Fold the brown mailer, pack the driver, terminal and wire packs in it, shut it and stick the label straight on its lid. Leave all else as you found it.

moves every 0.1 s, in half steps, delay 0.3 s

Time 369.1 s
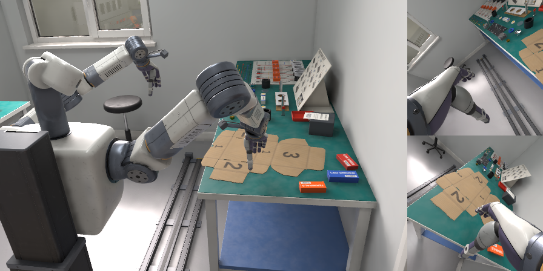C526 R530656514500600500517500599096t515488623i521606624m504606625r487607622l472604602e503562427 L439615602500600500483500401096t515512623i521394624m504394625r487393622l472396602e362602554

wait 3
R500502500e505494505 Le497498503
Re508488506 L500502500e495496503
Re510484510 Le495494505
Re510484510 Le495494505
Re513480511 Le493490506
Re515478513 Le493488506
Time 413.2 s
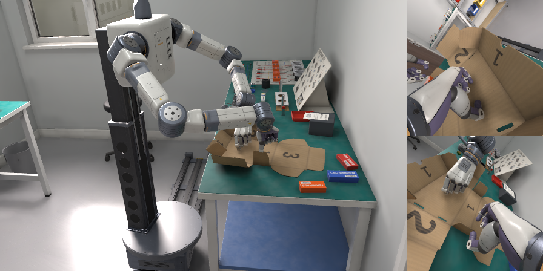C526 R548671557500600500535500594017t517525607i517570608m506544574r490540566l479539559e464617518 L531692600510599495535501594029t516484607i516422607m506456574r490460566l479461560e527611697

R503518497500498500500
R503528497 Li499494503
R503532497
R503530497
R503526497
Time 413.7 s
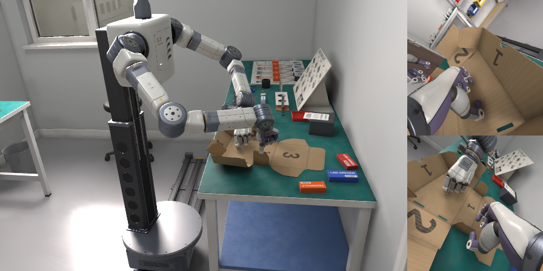C526 R548673557500600500534500594017t517525607i517570608m506544574r490540566l479539559e464618519 L531692600510599495535501594029t516483607i516422607m506456574r490460566l479461560e527611697

R502520500
R502516500 Li499495503
hold
hold
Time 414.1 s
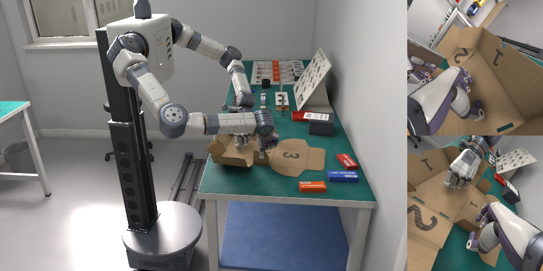C526 R549678557500600500534500594017t517525607i517570608m506544574r490540566l479539559e465619521 L531692600510599495535501594029t516484607i516422607m506456574r490460566l479461560e527611697

hold
Rt500504500i501495500
hold
Rt500504500i500495500
Ri500495500
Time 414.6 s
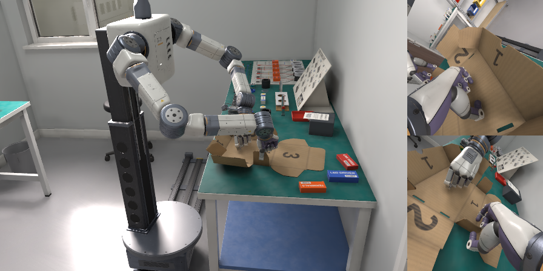C526 R549680557500600500534500594017t517525607i517569608m506544574r490540566l479539559e465620521 L531692600510599495535501594029t516484607i516422607m506456574r490460566l479461560e527611697

Rt500502500i500495500
Rt500502500i501495500 Lt501501500
Rt500503500i501495500
Rt500503500i501495500 Li499496503
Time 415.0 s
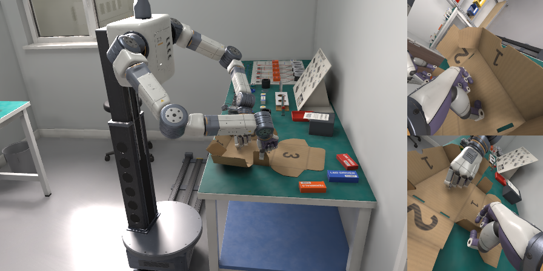C526 R549680557500600500534500594009t517529607i518563608m506544574r490540566l479539559e465620521 L531692600510599495535501594029t516484607i516422607m506456574r490460566l479461560e527611697

Rt500503500i500495500 Li499496504
Rt500503500i500495500
Rt500503500i500495500
Rt500503500
